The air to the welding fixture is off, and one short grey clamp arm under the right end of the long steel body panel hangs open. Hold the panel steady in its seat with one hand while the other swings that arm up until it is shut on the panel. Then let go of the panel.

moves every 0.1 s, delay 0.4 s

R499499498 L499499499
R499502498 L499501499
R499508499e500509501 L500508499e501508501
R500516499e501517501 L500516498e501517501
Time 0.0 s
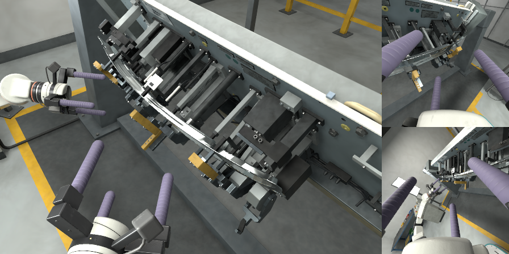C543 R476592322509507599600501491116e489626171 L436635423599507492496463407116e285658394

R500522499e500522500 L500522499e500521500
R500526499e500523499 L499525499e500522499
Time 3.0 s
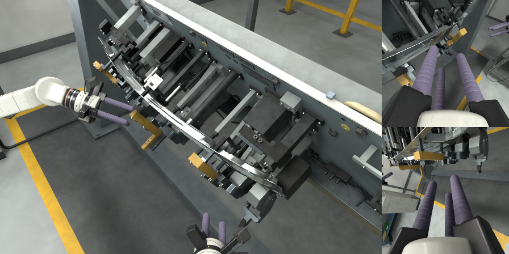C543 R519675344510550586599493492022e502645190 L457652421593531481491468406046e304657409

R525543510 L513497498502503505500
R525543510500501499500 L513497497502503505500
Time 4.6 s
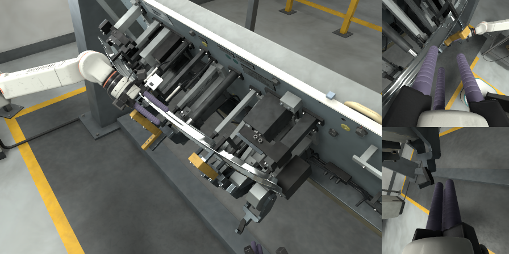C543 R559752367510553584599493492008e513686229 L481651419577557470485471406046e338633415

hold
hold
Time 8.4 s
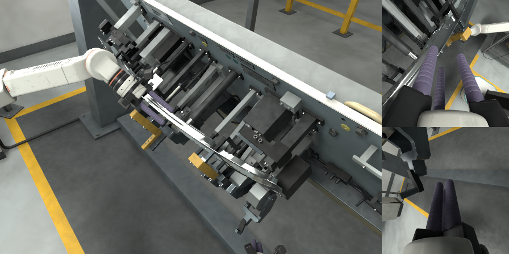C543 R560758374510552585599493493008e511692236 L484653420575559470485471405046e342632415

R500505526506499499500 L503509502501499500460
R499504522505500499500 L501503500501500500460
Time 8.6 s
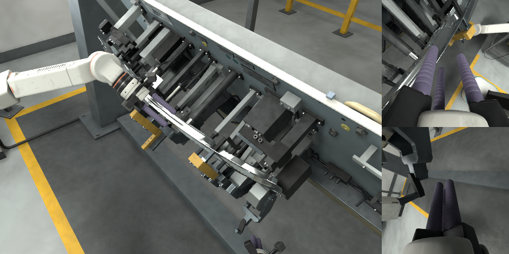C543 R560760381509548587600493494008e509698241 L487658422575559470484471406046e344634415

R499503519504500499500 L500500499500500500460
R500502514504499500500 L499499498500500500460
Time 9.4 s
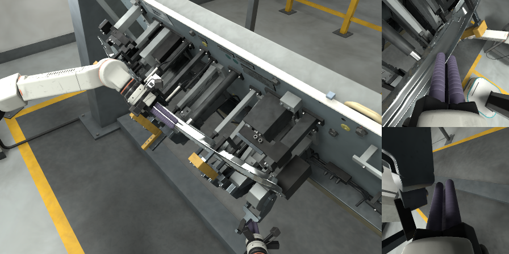C543 R561764396507538592600493496008e498709263 L489662423575559470485471405009e346635416

hold
hold
hold
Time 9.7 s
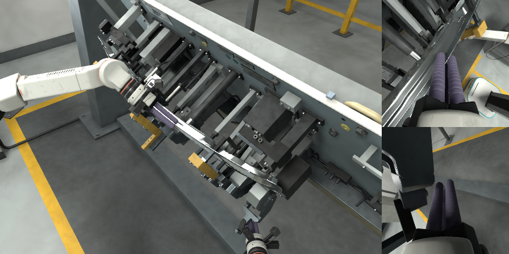C543 R561764396507538592600492496008e498709263 L489662423575559470485471405009e346635416

R498498498
hold
R499498498
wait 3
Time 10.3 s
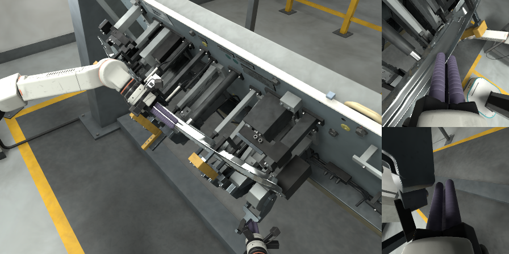C543 R561763396507538592600492496008e498709263 L489662423575559470485471405009e346635416

hold
R493492501501500500500
R487486502502500500500
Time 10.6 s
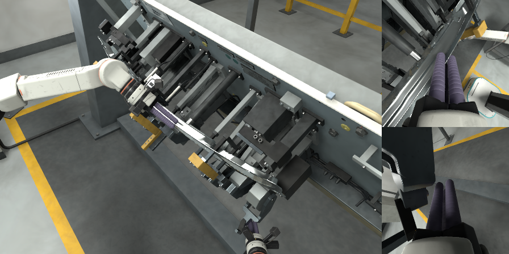C543 R561763396507538592600492496008e498709263 L489662423575559470485471405009e346635416

R484486496504500502500
R478481493506499505500
R473476490507498507500
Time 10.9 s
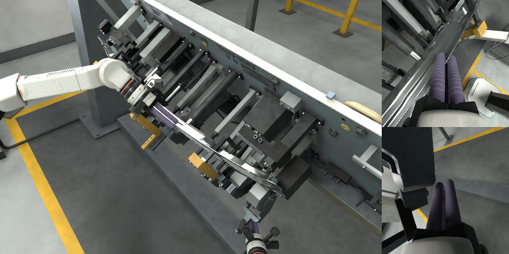C543 R560762396507537593600492495008e499709262 L489662423575559470485471405009e346635416

R470471488507496508500
R470467488505497509500
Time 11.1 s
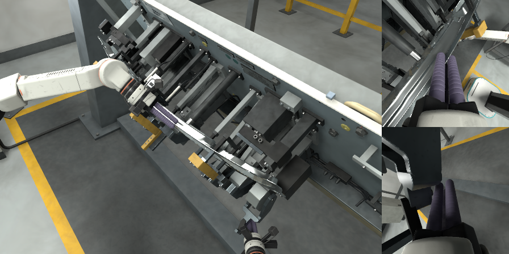C543 R558761395508535593600495494008e500710258 L489662423575559470485471405009e346635416

R472464489503498508500e511487476
R473460491503498508500e512481479
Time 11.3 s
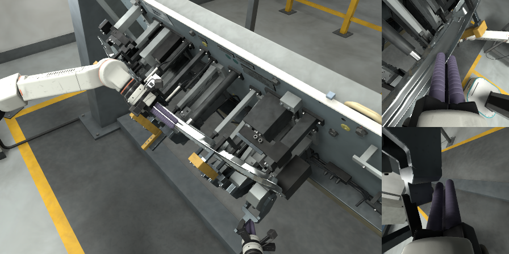C543 R554759392505532594600501494008e501712252 L489662423575559470486471405009e345635416

R475457492502498508500e513477482
R478454493501499508500
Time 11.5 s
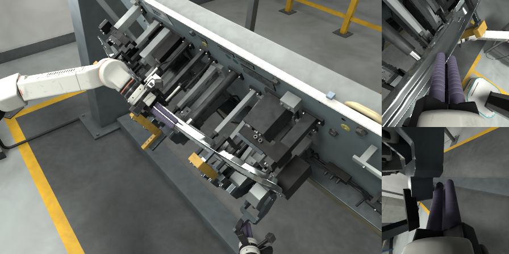C543 R550756389503532595600507494008e502711245 L489662423575559470485471405009e345635416

R480452495500500508500
R484450497498501508500
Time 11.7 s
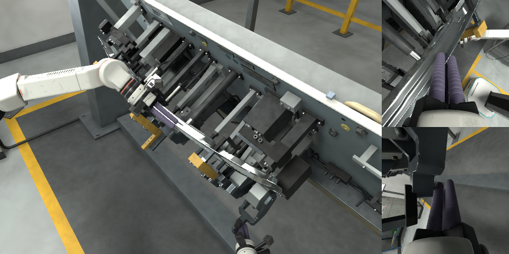C543 R548754387502533594599512494007e505707240 L489662423575559470485471405009e345635416

R487448498497501508500
R491446500498502507500e509461499
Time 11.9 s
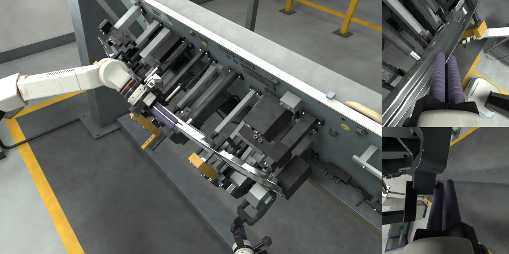C543 R544749384500535594598518493007e508701235 L489662423575559470485471405009e345635416

R495446502498503506500
R498445505498503506500
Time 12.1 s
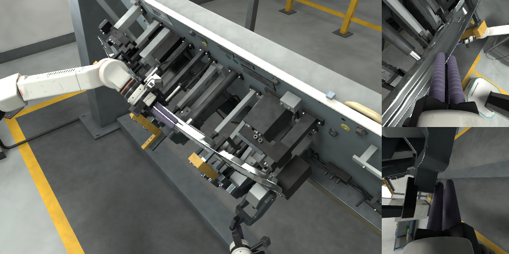C543 R541745382499539592596525491007e511692233 L489662423575559470485471405009e345635416

R502445506498504506500
R505445508499505505500
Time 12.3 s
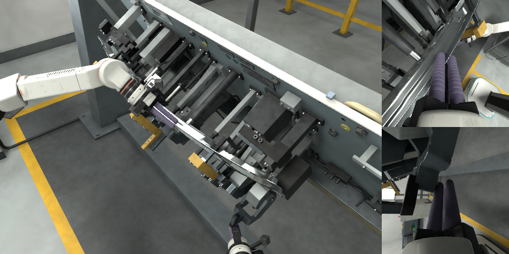C543 R538738380497545589594532487007e513683231 L489662423575559470485471405009e345635416

R508447510499505504500
R511449511499505504500
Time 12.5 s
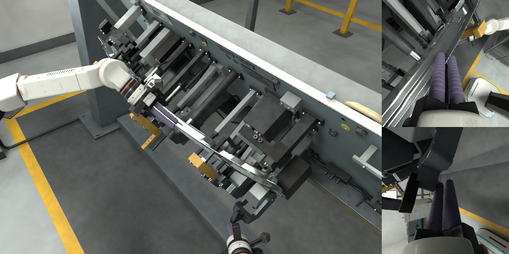C543 R537734379496548587592536484007e514674232 L489662423575559470485471405009e346635416

R513451512499506504500
R515455513500506503500
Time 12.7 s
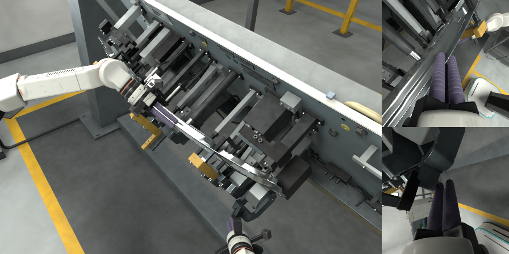C543 R536728378496552585589540480007e515666232 L489662423575559470485471405009e346635416

R515460513501506502500
R514469512502505501500 L500498498
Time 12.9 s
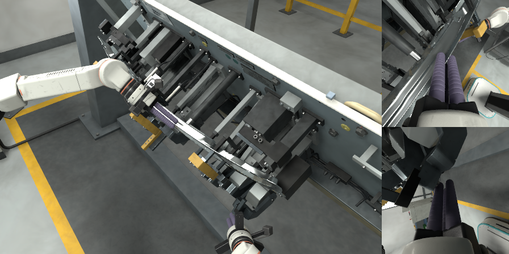C543 R536723378495556583587543476007e515660234 L489662423575559470485471405009e346635416

hold
hold
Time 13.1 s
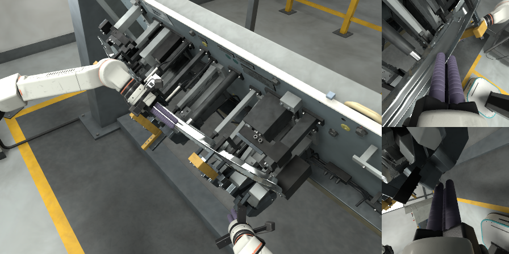C543 R537717379495559581585545472007e514656235 L489662423575559470485471405009e346635416

hold
hold
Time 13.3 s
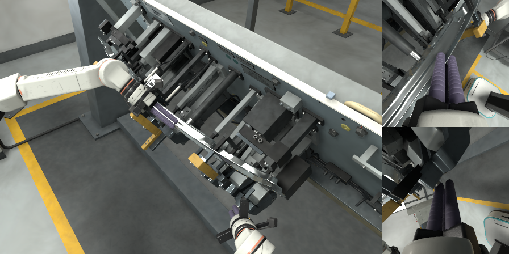C543 R538714379496560580583547469007e514653236 L489662423575559470485471405009e347635416

R510487509
L500498499
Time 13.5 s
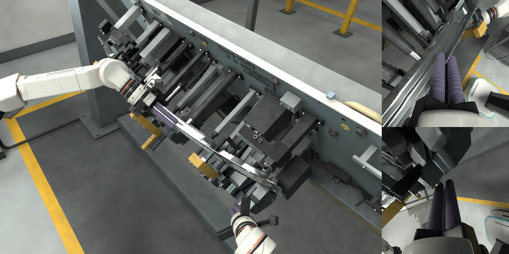C543 R538713380496559580583547469007e514653236 L489662423575559471485471405009e347635416

hold
hold
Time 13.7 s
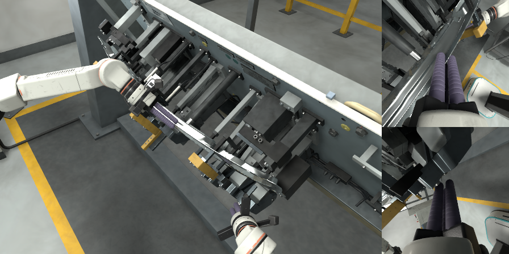C543 R539711380497558581583547470007e514653236 L489662423575559470485471405009e347635416

hold
hold
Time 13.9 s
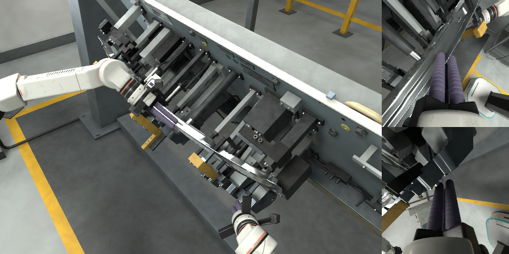C543 R539711381497558581583547470007e514653237 L489662423575559471485471405009e347635416

hold
hold
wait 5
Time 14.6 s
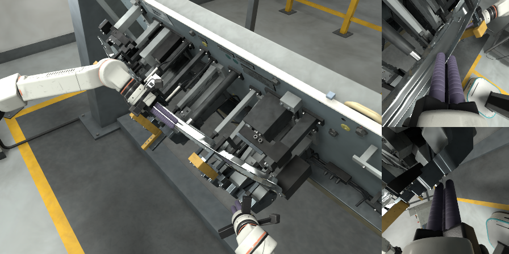C543 R539711381497558581583547470007e514653236 L489662423575559471486471405009e347635416

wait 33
R499498498 L500498499501500500537
R492503491502501499529
R483508480 L499498499
R479509471500500500540 L499498498
R476506467500500500540e497488474 L496495495
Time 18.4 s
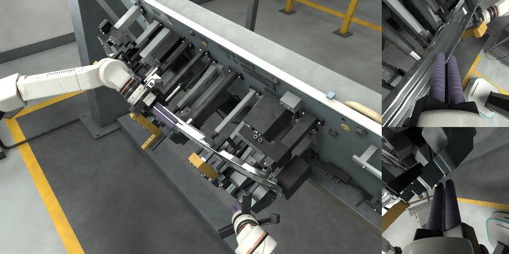C543 R539711381498557582583547469007e514652236 L489662423575559471486471405009e346635416

R476504465500500500540 L491488494500500500508
R478503465500500500540 L483478489
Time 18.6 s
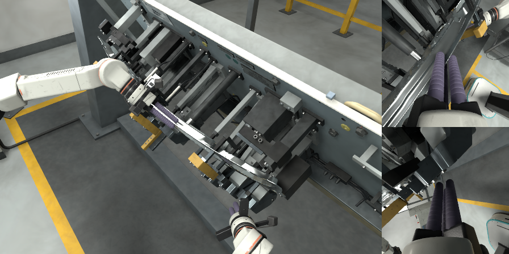C543 R534714376498557582583547469044e514652232 L489662424575559471485472405047e346635416

R481502467499499500527 L476471485500500500540
R484500472 L469472482500500500540
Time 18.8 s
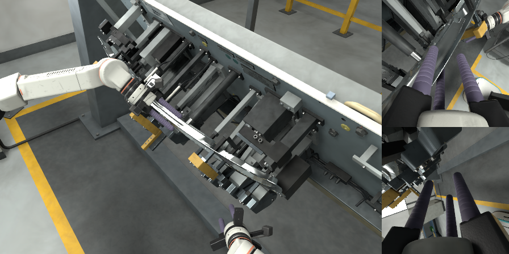C543 R529715368499557582583547469079e513648225 L488660423575559471485472405052e346635416

R488499478 L466479481500501501540
R491499485 L471488485500501501521
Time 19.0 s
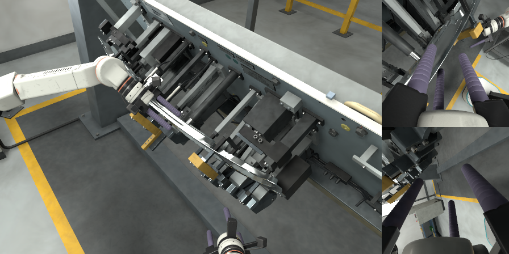C543 R526716362499556583583547469105e512645218 L486657421575559471485472405054e343634415

R494500490500500501500 L479495491
L489499495
